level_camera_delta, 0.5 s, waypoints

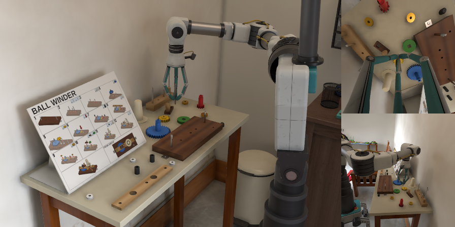R 26 770 1795, 0 100 1, -6 1 -100, 4, tips 0 -7 199, 8 4 200, -8 4 200. Base. Camera 869, 0 43 90, 100 -1 0

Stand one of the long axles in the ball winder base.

R570518375498500499496t500505498i491497497m508496497 B500500500
